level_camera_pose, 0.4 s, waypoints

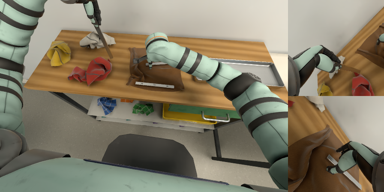R 19 442 398, 0 100 0, -7 0 100, 36, tips 13 11 105, 13 84 105, 6 37 63. L -172 246 407, 0 100 0, -12 0 -99, 3, tips 12 -33 104, 17 -45 104, 3 -51 105. Base. Head 8 55. Camera 1313, -2 90 43, 100 2 0
R505611349500600500493500600036t500500500i500500500m500500500 L457561352500600500488500401003t500500500i500500500m500500500 B500500500 E500500

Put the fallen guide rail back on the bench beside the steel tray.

R505613349500600500493500600034t500501500i500502500 L457561352500600500488500401000t498491496m501509496 E499500
